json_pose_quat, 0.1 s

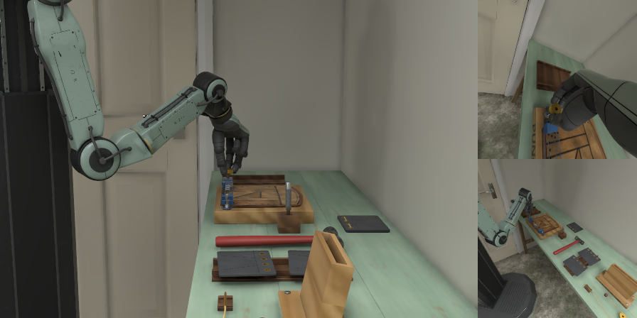R 132 489 906, 0 0 -100, -27 96 0, 21, tips 18 35 149, 31 75 150, 8 75 150, -14 52 67. Base. Camera 1331 -672 1210, -70 70 -16, 71 70 0
{"arm": {"position": [0.132, 0.489, 0.906], "rotation": [0.001, 0.135, -0.991, 0.001], "gripper": 0.021, "thumb": [0.018, 0.035, 0.149], "index": [0.031, 0.075, 0.150], "middle": [0.008, 0.075, 0.150], "ring": [-0.014, 0.052, 0.067]}, "base": [0.000, 0.000, 0.000]}

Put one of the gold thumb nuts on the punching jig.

{"arm": {"position": [0.132, 0.488, 0.906], "rotation": [0.001, 0.134, -0.991, 0.000], "gripper": 0.006, "thumb": [0.020, 0.046, 0.146], "index": [0.030, 0.069, 0.148], "middle": [0.008, 0.070, 0.148], "ring": [-0.013, 0.051, 0.068]}}
